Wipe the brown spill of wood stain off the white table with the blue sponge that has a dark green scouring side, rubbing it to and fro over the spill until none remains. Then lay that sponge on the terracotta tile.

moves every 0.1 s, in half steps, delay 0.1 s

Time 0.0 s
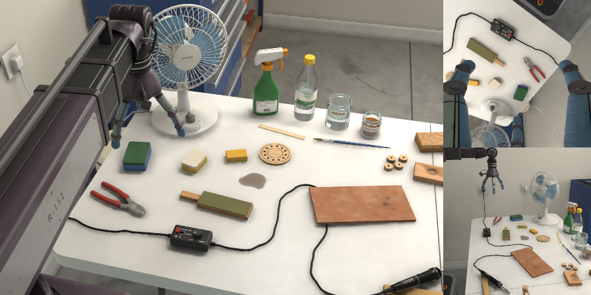C540 R456674475500600500403500525142t500418647i571541647m429541647e452612450

hold
R494500515500498500500t500506500i495497500m505497500
R483500539500496500500t500512500i490494500m510494500
R469500570500494500500t500511500i490494500m510494500
R458500593500492500500t500509499i492496499m508496499
R453500608500490500500t500501501i495497501m505497501
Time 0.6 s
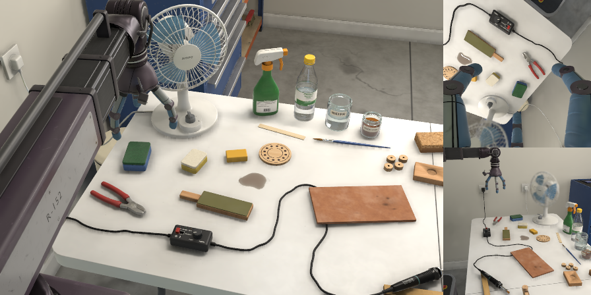C540 R452674483500600500403500523123t500430647i560535647m440535647e450612456

R451500612500490500500t500514502i478488501m522488501
R450500614500490500500t500498500i499500500m501500500
R451500612502490501500t500499499
R451500612502490501500t500496498m490505498
R451500612502490501500i505502499
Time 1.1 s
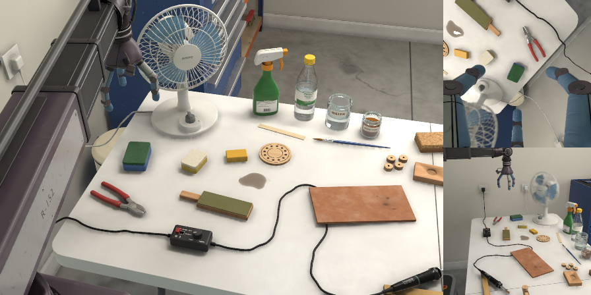C540 R441674509500600500401500515112t500434647i554532647m446532647e440612482

R456500599500490500500
R464500578500492500500
R477500549
R489500524
hold
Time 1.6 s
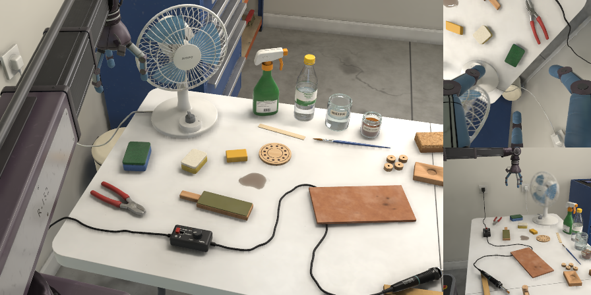C540 R432674528501600500400501509116t500434646i557533647m443533646e432612502

hold
hold
R500502500
R500510500e502510501
R500522500e502522501
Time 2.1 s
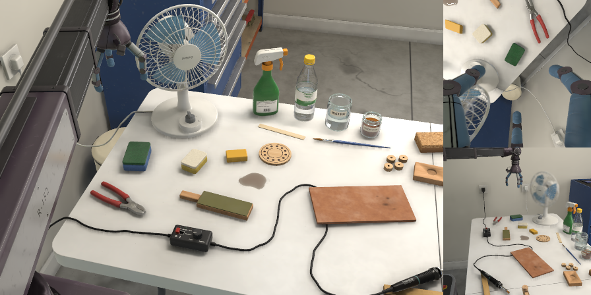C540 R432674528500600500400500509116t500434646i557533647m443533646e432612503

R500534500e502534501
R500546500e502542501
R500554500500498500500e502550501
R500564500e502552501
R500564500e502552501
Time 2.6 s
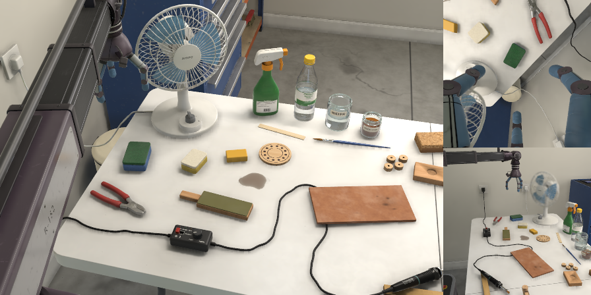C540 R432683528500600500400500508116t500434646i557533647m443533646e432620503

R502564501e502552501
R502564501e502552501
R500566500e502552501
R500566500e500552500
R500564500e500552500
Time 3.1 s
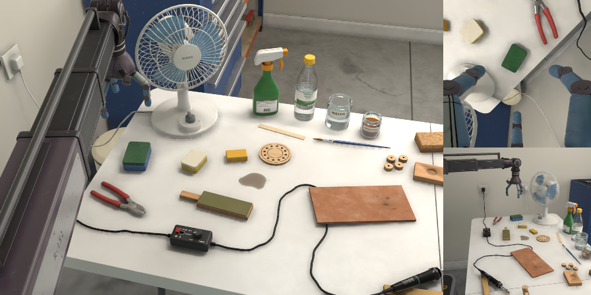C540 R432696528500600500400500508116t500434646i557533647m443533646e432633503

R500564500e500552500
R500564500e500552500
R500566500e500552500
R500564500e500552500
R500564500e500552500
